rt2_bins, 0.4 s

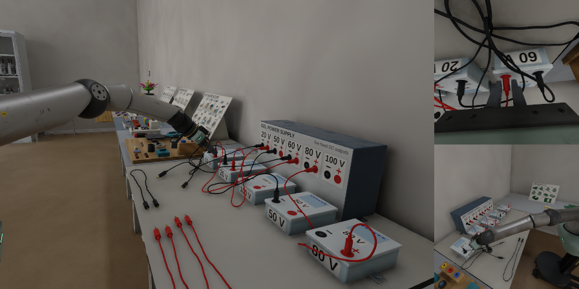R 813 357 76, 71 -14 -69, 22 98 2, 19. Base. Camera 236 -508 375, 55 80 -25, 83 -56 3

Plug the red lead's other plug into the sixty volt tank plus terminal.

0 116 125 137 133 131 125 212 128 128 128
